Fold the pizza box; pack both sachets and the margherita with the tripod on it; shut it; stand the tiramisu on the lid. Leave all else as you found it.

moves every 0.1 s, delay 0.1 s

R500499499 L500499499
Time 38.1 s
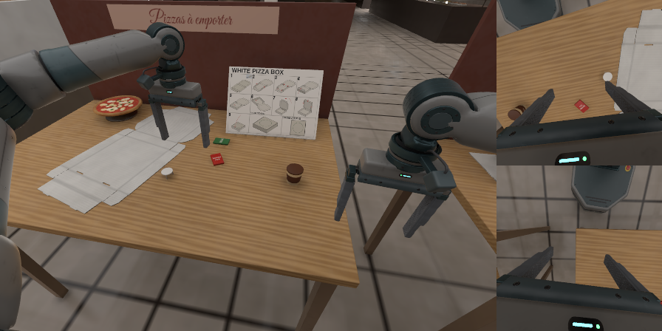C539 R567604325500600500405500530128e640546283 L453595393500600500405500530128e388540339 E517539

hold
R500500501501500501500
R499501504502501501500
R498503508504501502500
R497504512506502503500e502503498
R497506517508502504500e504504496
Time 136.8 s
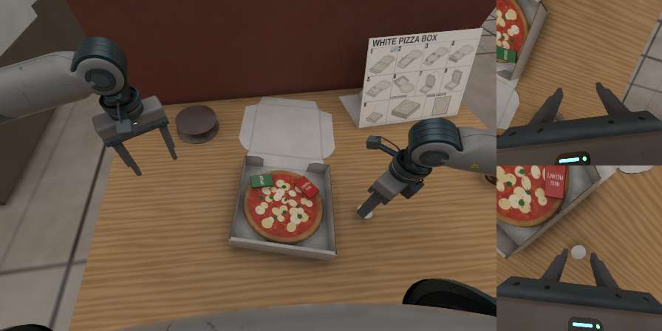C555 R584646317500600500580500560056e659567279 L441620334500600499415500447083e363563302 E494554

R499511498
R499522496
R499525496
R500519497
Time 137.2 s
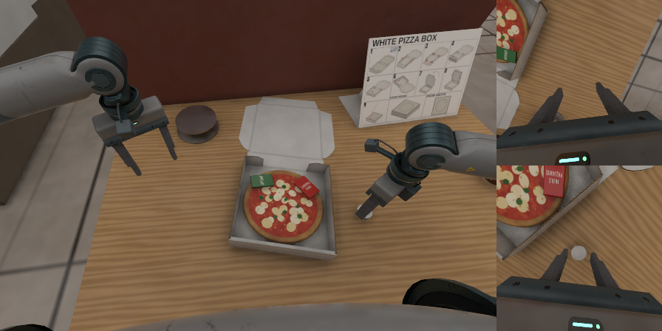C555 R584650317500600500580500560056e658568279 L441620335500600499415500447083e363563302 E494554

R500510499
hold
hold
hold
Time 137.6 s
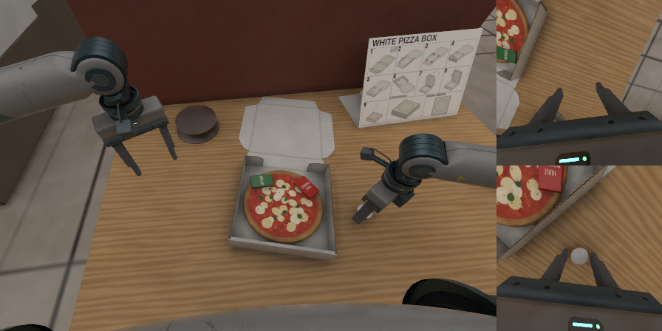C555 R584655316500600500580500560056e658570279 L441620335500600499415500447083e363563302 E494554

R499499499500500500497
hold
R499499499500500500497
hold
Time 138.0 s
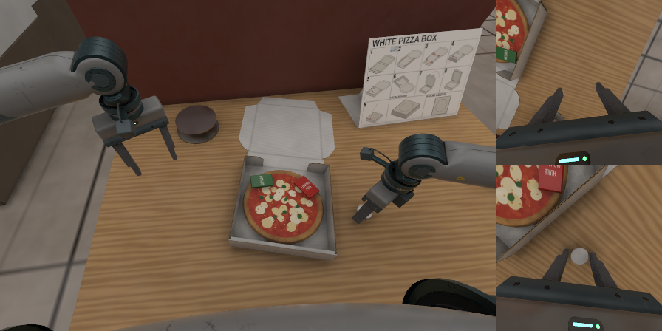C555 R584655316500600500580500560050e658570279 L441620335500600499415500447083e363563302 E494554

R500499499501500500497
hold
R500499499500500500497
hold
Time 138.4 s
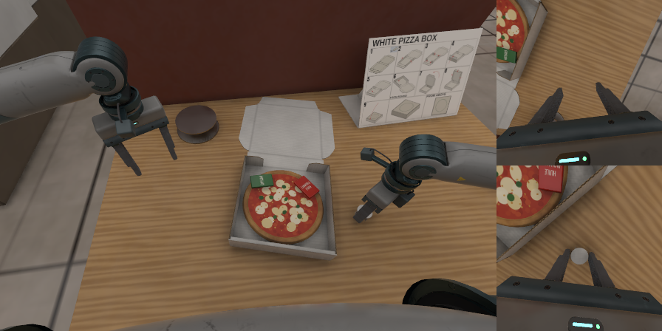C555 R584655316500600500580500560044e658570279 L441620335500600499415500447083e363563302 E494554

R499499499500500500497
hold
R500499499500500500497
hold
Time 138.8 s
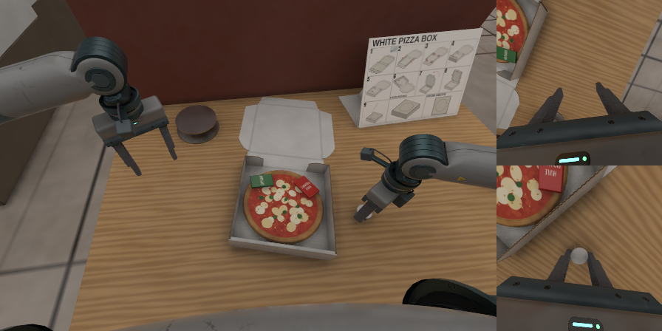C555 R584655316500600500580500560041e658570279 L441620335500600499415500447083e363563302 E494554

R500498500
R499493500
R499483499
R499465499e502485501
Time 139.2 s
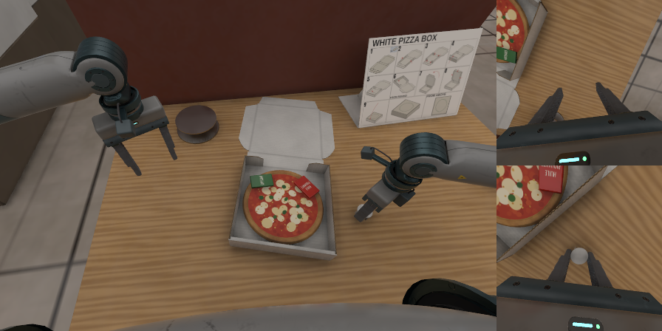C555 R584654316500600500580500560041e658570279 L441620335500600499415500447083e363563302 E494554

R497449499
R485445501
R470453502
R453471505
